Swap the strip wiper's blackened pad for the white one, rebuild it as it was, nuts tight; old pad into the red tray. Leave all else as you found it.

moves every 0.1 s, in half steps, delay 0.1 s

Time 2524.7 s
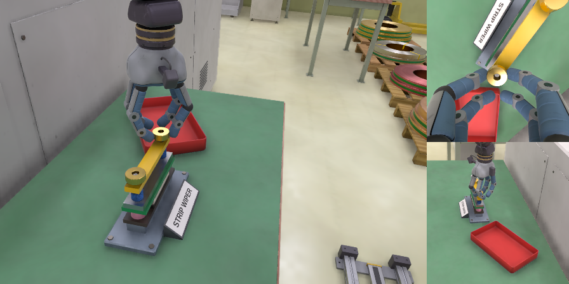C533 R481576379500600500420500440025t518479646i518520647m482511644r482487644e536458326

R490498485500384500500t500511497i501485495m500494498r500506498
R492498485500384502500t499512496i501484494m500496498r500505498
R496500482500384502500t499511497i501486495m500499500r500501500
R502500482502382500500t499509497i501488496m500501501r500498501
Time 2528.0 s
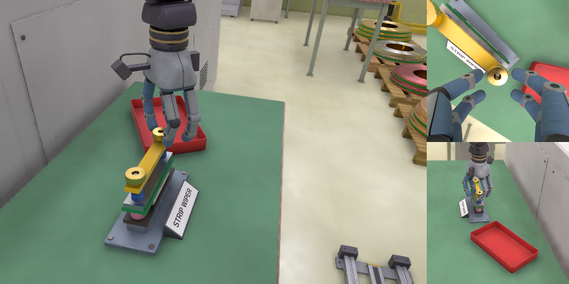C533 R487576378500600500452500588040t519472646i518528646m482528646r482472646e539456324

R500500482498616500500
R498502484498616500500
R494500485500616500500
R490500485500616500500
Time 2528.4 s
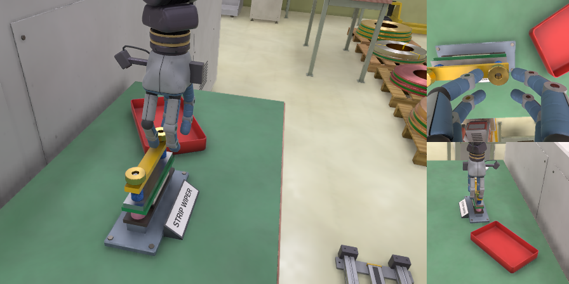C533 R488576374500600500531500595040t519472646i518528646m482528646r482472646e540455322

R486500487500616500500
R485500490498616500500
R483500494498616500500
R483500496498616500500
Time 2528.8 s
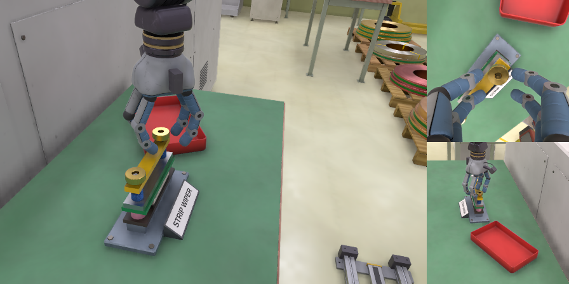C533 R485576372500600500594500533040t519472646i518528646m482528646r482472646e539455321

R482500500498616500500
R482500504498616498500
R487500506500592498500
R494500503500548500500
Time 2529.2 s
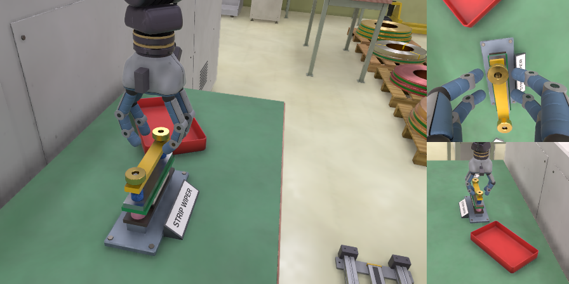C533 R482576372500600500593500464040t519472646i518528646m482528646r482472646e537456321

hold
R500500500500502500500
hold
hold
